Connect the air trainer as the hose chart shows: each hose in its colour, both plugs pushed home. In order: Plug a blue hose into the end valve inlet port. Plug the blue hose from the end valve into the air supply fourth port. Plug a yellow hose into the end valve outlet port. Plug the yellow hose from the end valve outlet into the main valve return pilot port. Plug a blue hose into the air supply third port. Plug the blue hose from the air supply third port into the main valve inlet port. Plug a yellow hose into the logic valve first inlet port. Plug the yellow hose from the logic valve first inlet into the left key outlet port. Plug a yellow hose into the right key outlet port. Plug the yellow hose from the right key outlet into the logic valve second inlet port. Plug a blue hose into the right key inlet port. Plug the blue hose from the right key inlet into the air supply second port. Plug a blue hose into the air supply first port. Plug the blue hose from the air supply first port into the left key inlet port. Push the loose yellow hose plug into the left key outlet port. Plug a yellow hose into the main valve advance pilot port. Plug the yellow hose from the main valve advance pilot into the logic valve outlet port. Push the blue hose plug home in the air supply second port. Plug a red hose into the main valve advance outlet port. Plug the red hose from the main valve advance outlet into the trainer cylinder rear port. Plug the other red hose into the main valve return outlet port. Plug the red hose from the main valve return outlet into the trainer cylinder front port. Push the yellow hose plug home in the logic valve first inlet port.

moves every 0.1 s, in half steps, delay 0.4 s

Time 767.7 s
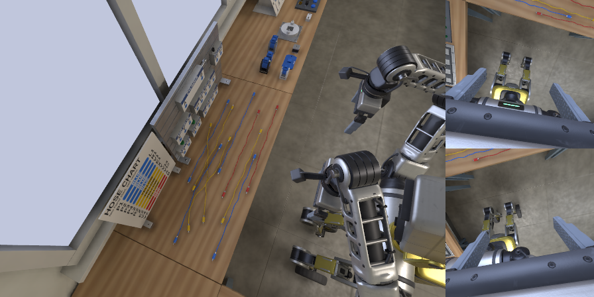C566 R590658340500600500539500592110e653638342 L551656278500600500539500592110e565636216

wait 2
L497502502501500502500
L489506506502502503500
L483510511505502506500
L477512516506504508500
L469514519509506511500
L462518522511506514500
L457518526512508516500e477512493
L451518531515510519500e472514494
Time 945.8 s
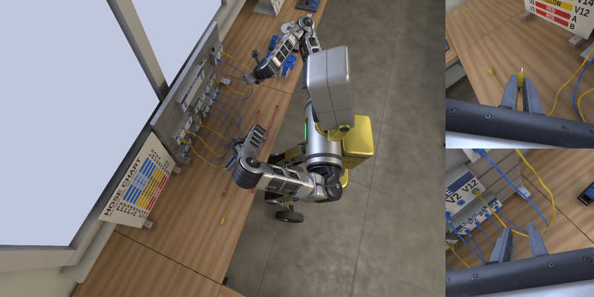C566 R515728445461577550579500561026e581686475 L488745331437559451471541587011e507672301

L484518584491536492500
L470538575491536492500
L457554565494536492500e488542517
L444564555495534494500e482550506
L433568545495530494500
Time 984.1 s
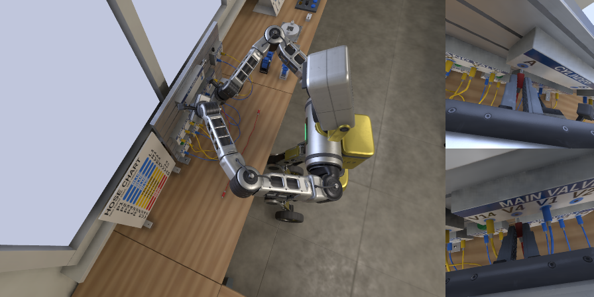C566 R464741419442577526541500591011e544680455 L451710390454570555536458583011e505675294

R494498502 L494500502
R491500505502498499500 L491500505
R488500504 L488500504
R487500506500500500500 L485500507
R481496508 L481498508500500500500
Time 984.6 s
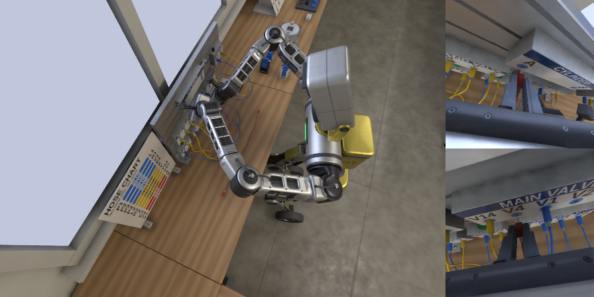C566 R463741419442577526541500591011e544680455 L451710390454569555536458583011e505675294

R476496511 L475498510
R471498512 L471500512
R473498511 L471500512
R482498509 L481500508
R494498502 L491498502
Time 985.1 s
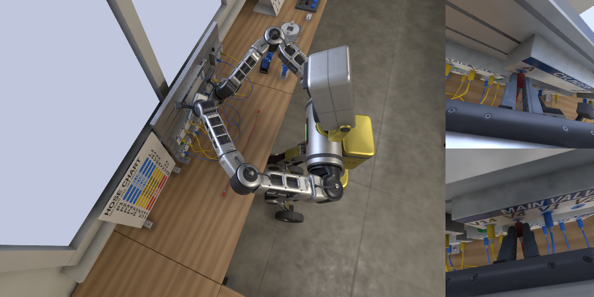C566 R461741420443578525540500592011e543680454 L449710391455570555536458583011e505677297

R503498498 L502500499
R506498498 L503500498
R506498498
hold
hold
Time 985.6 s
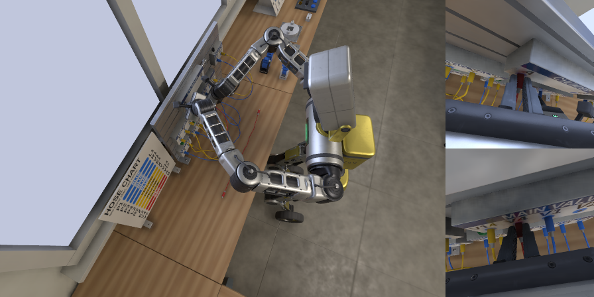C566 R460741421443578525540499592011e542680454 L447710392456571555536459583011e505677298

R496498501 L494500502
R488498504 L488500504
R487498506 L487500506
L488500504
R494498502 L494500502
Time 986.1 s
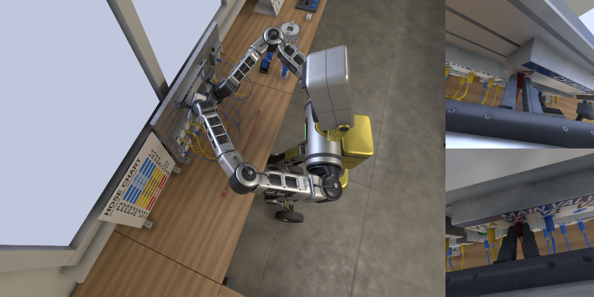C566 R460741421442577526540500592011e543680455 L448710392455570555537458583011e505677297

R500498500500500503515 L499500498501500502516
hold
hold
L501500502
R503500500 L503498500
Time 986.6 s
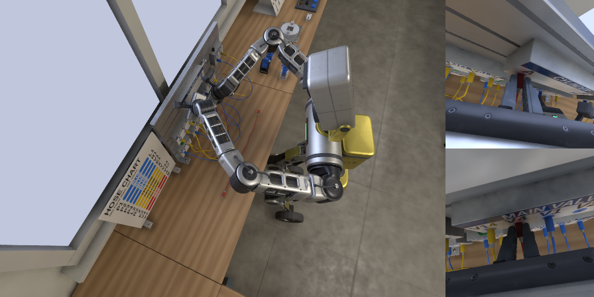C566 R460741421443578526540500592011e543680454 L448710392455571555536458583011e505677298

R512492496 L509490493
R521482491 L517480479500498500500
R534468486500508500500 L528468461497490500500
R548462480500518500500 L534468443494480499500
R567472475500528500500 L536494423490472497500e524454446
